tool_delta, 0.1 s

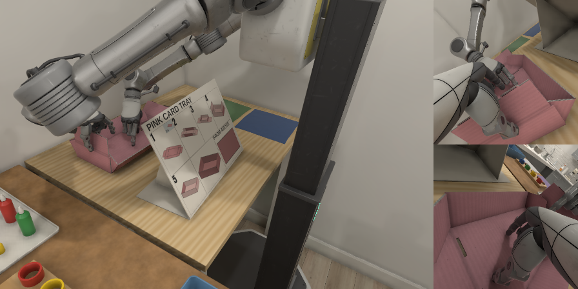R -276 612 978, 0 100 -1, 1 -1 -100, 53, tips 11 3 134, 16 97 136, 7 47 79, -11 44 70. L -350 540 827, 13 97 22, -48 26 -84, 52, tips 11 -6 134, 16 -101 135, 7 -47 81, -11 -43 72. Base. Camera 630, 4 54 84, 100 -7 0

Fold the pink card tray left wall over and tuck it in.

R501500505501500500502t500500500i500503500m500500500r500500500 L499510485510500500498t500498501m500500500r500500500 B500500500
